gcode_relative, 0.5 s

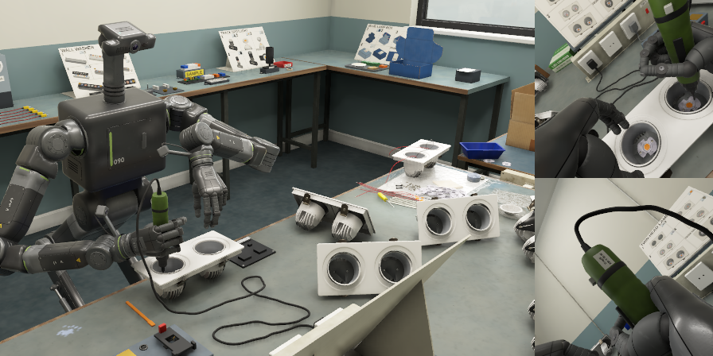R 506 -121 961, 30 94 15, 87 -33 35, 0, tips 21 35 120, 19 44 118, 6 45 79, -10 40 76, -24 40 70. L 455 -19 920, -2 -9 -100, -96 28 0, 57, tips 15 -10 125, 23 -82 125, 6 -83 125, -10 -40 66, -21 -39 60. Base. Camera 1492 -877 1572, -63 68 -37, 73 69 1

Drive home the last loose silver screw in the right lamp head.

T2 G91 G1 X0.0 Y0.0 Z0.0 A0.0 B0.0 C0.0 S57.5
